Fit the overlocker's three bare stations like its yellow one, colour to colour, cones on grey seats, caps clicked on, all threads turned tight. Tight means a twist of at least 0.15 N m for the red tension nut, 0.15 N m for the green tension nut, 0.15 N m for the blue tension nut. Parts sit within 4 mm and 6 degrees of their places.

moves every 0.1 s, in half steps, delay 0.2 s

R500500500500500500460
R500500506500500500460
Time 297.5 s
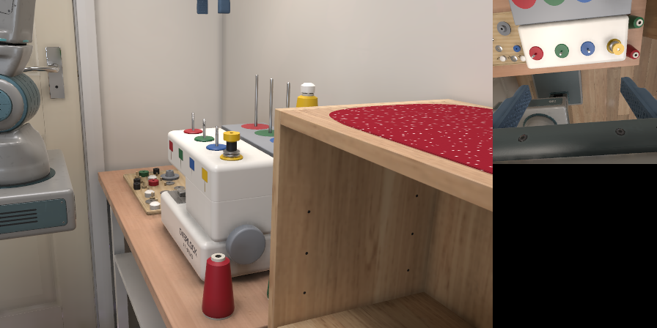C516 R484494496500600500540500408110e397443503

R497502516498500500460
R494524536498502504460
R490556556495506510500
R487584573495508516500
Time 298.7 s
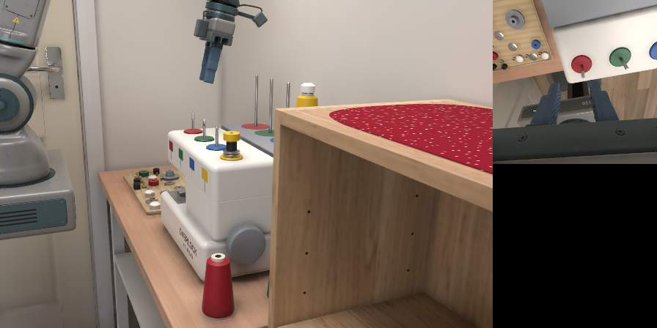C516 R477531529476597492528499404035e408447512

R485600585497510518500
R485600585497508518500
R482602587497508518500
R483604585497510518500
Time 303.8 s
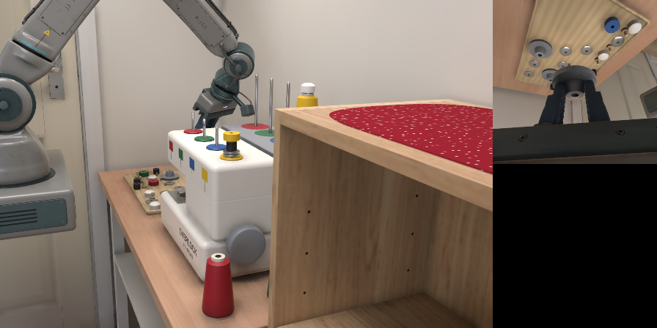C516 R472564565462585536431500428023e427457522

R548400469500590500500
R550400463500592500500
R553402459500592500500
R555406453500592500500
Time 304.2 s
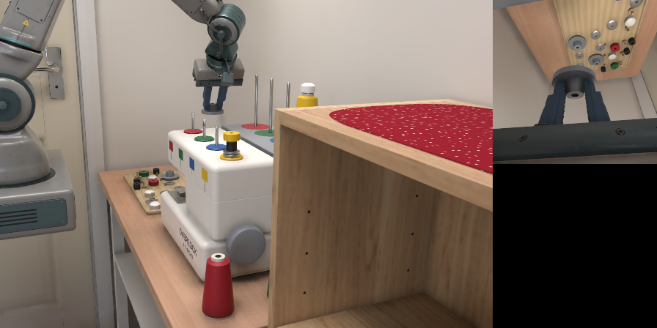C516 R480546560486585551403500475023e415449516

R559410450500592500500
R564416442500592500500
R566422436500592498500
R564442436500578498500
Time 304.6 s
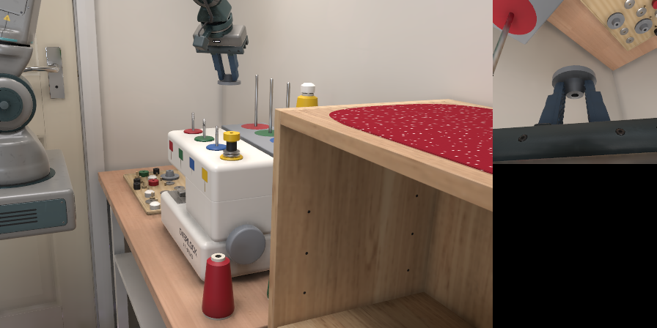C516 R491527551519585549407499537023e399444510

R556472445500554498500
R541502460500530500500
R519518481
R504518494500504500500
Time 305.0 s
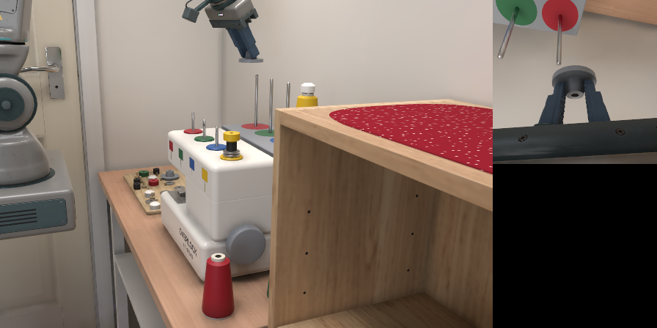C516 R503516539542585533438500578023e395443508

hold
R500504500
hold
hold
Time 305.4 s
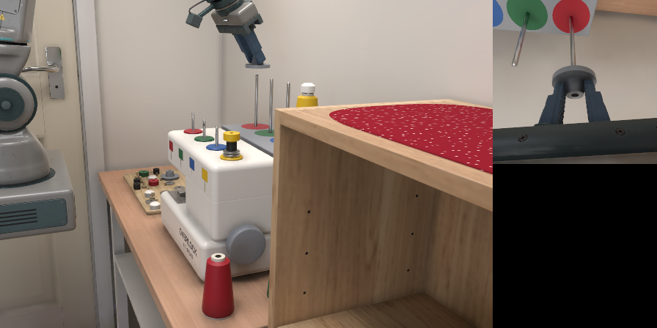C516 R506519537544585530443500582023e396443509

R500504500
R498510500
R498514498
R498516498
R500516498
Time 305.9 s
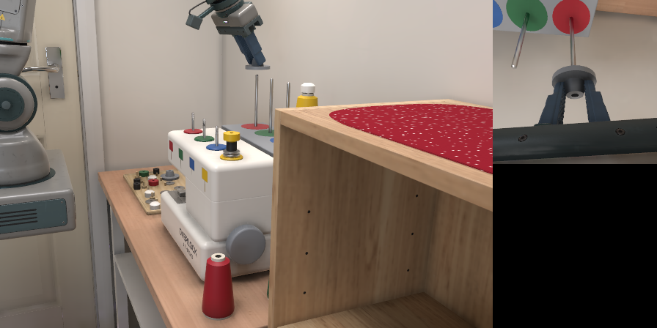C516 R506520537544585531443500582023e397443509

R500518500
R500526500
R500540500
R500556500
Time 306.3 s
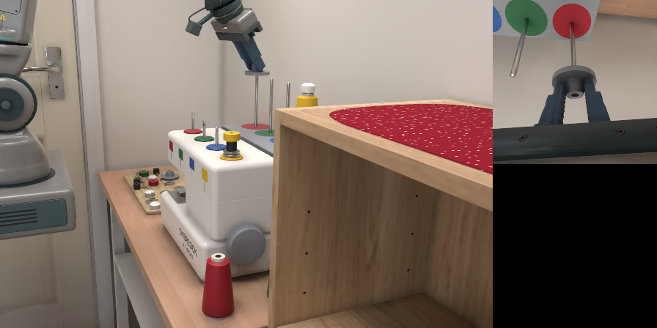C516 R505523536544585531443500582023e398444509

R500566502
R498574500
R500576500
R500574500
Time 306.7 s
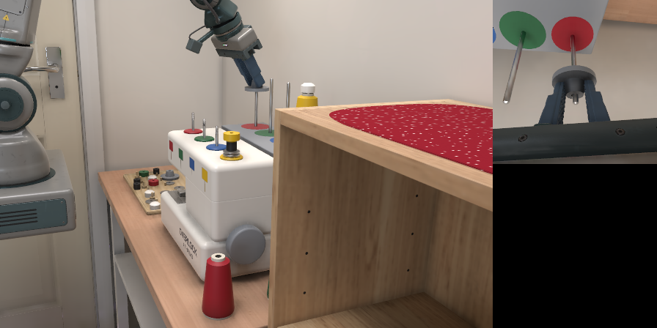C516 R505533537544585531443500582023e401444510

R500568500
R498554500
R500536498
R500518500
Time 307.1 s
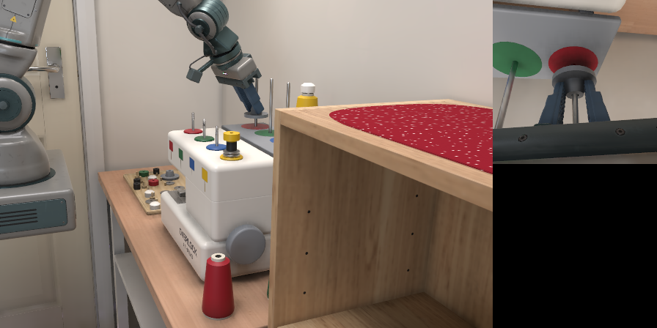C516 R505549537544585531443500582023e410447512

hold
hold
R500504500498500502511
hold
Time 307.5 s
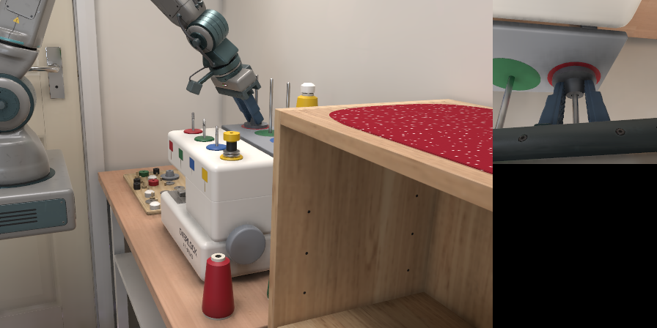C516 R505552537544584531443500582023e411448512

hold
R500502500500500500500
R498500500
R492488496
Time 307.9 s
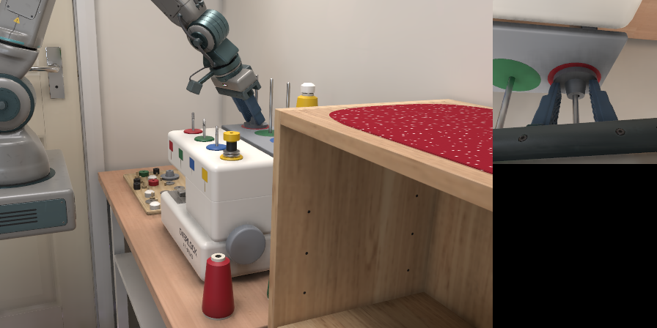C516 R505552536544585530443500582034e411448513

R485470491
R475442486
R462428492500496500500
R436450522500482500500
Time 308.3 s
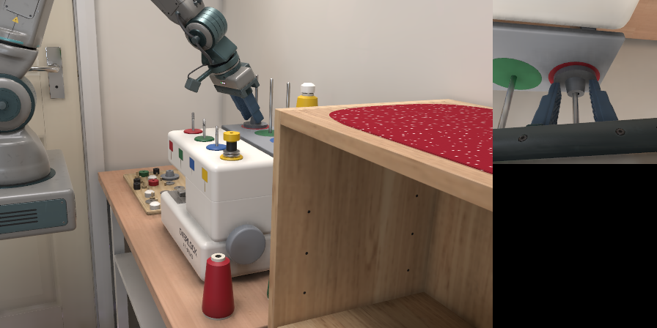C516 R504550536544585530443500582034e409447512

R412492557500464500500
R408538586500450502500
R420568597500444502500
R435588604500440502500
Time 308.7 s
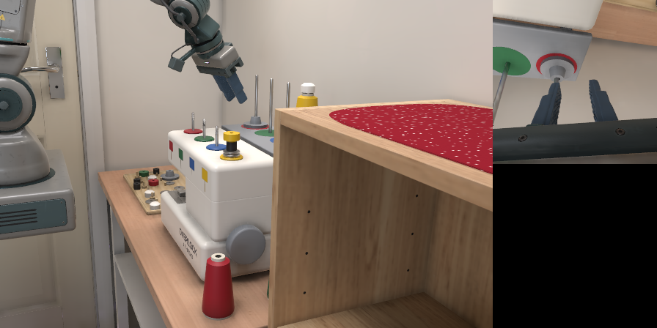C516 R492541539540585535434500575034e396443508

R445594605500440500500
R453596603500440500500
R462598602500440500500
R466600602500438500500
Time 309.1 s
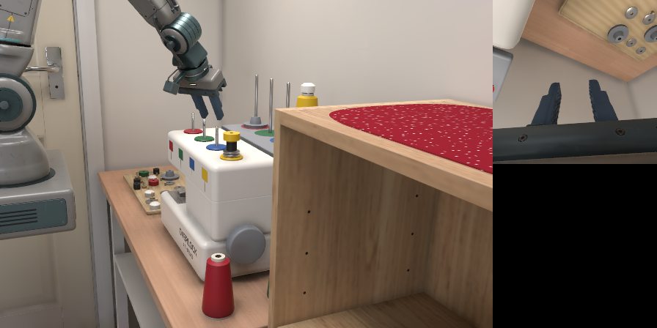C516 R478556559523585548410500543034e404445513

R466602600500440500500
R466602596502440500500
R469602586502446500500
R476596565500464500500
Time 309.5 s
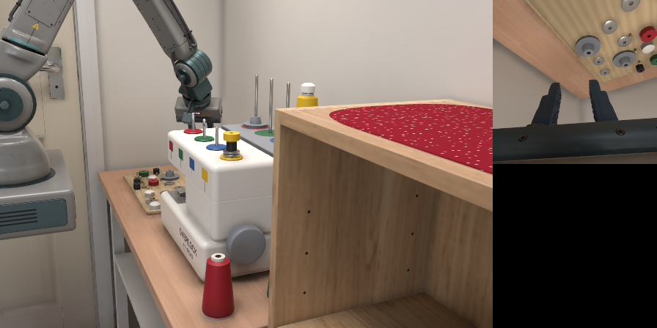C516 R470576579502585552400500503034e423455524

R485582543
R493558522
R500540506
R502518500
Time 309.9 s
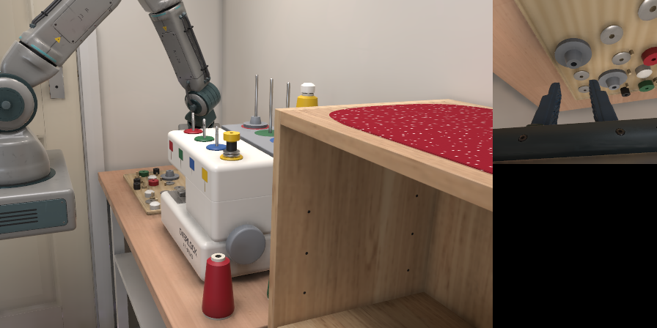C516 R465595593487585551403500477034e438469534

hold
R500500498
R500500498
hold
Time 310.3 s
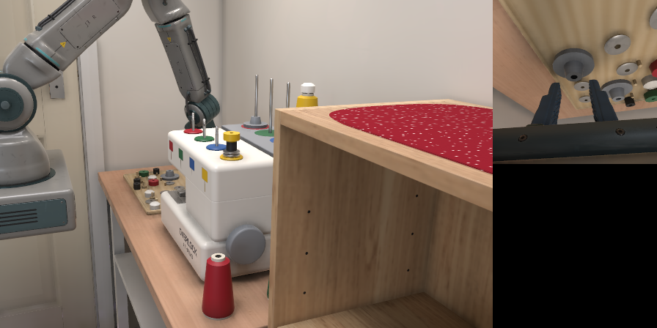C516 R465600594488585551403500477034e442473535

R500506500
R500518496
R500528496
R500530498
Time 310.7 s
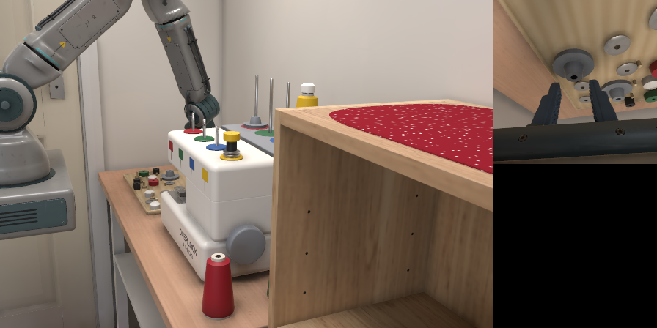C516 R465601594488585551403500477034e443474535

R498524500
hold
hold
R500500500
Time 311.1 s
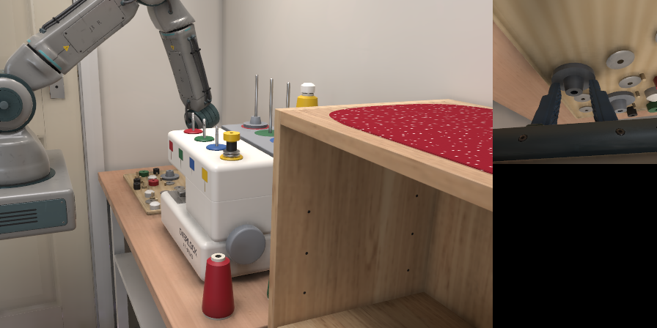C516 R465606594488585551403500477034e447477534

hold
R500500500500500500466
hold
hold
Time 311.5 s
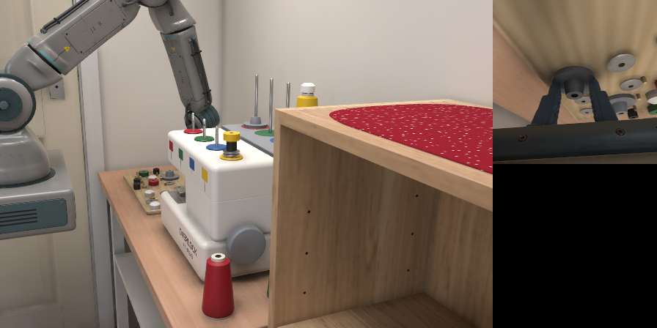C516 R465606594488585551403500477032e447477534

hold
R500498500
R500484500
R502462498
R511430491500506500500
R521404479500516500500
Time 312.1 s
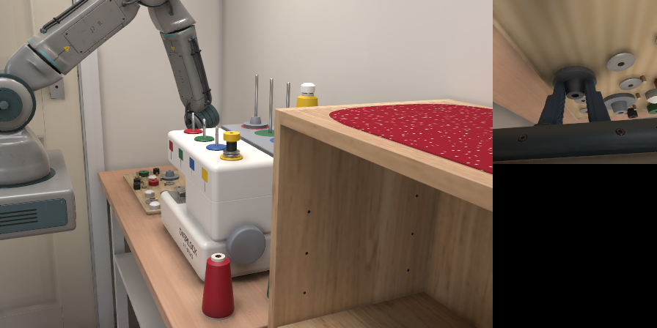C516 R465606594488585551403500477024e446477534

R538386466500528500500
R549378455502540500500
R557376448502546500500
R556376445500546500500
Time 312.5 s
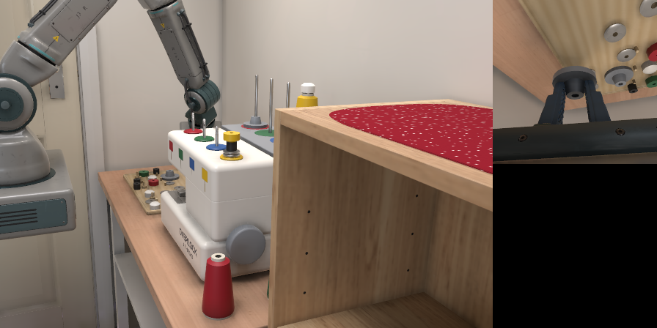C516 R469589590493585552401500487024e435465531

R555376447500546500500
R557378448500548500500
R558378446500548500500
R558380442500548500500
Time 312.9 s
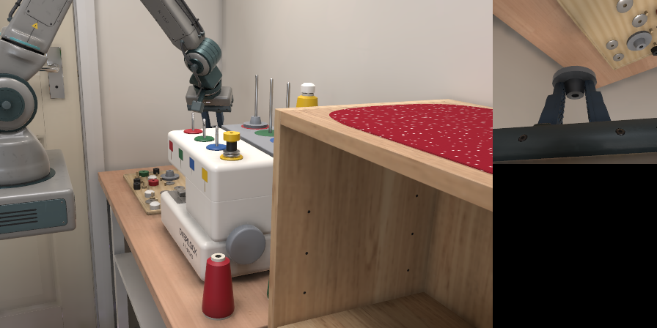C516 R482561578512585552403500523024e414450522

R556382435500548500500
R557388425500548500500
R556398413500548500500
R554408401500548500500
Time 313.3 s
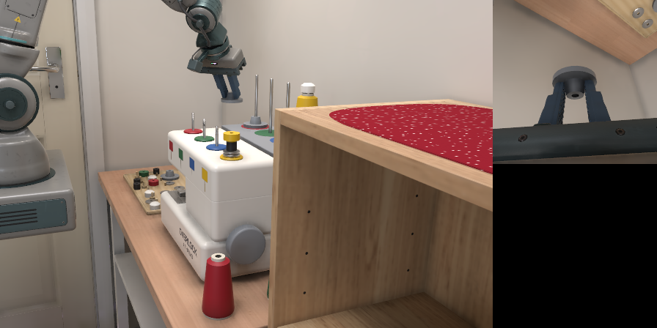C516 R492540568526585546413500549024e404446517

R551422387500548500500
R550436377500546500500
R546454371500546500500
R542470372500544500500
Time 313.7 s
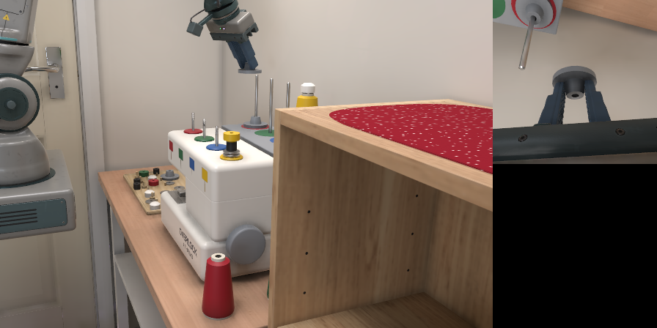C516 R504520546541585534437500577024e397444510

R535496392500532500500
R525518419498518500500
R515532455
R505528482
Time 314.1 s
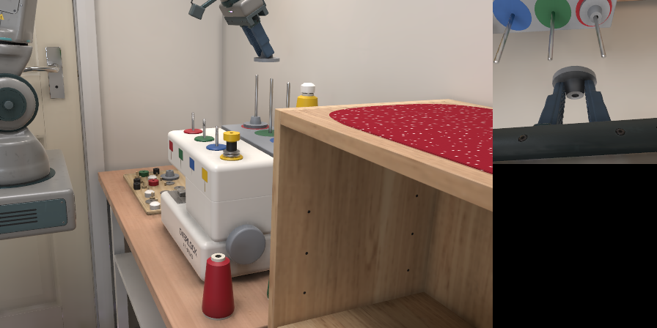C516 R511514524548585523457499590024e398444509

R500518498
hold
hold
hold
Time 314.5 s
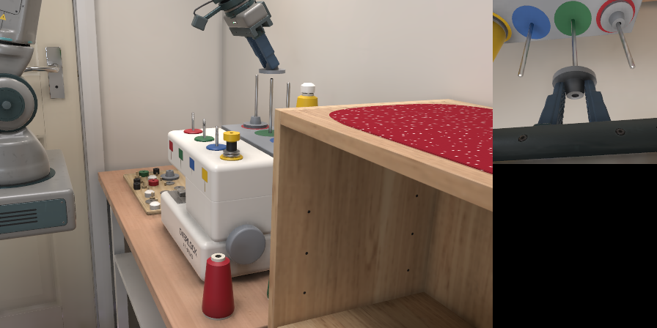C516 R513520519549585521460500592024e400444509

R500506502
R500512504
R500516502
R500516500
R500526500
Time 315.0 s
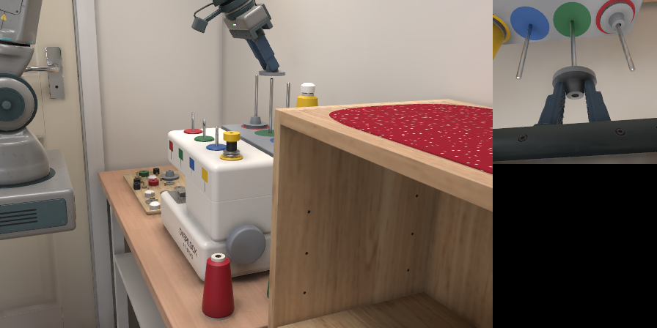C516 R513521519549585521460500592024e401444510

R500540500
R500556500
R500568500
R500574500
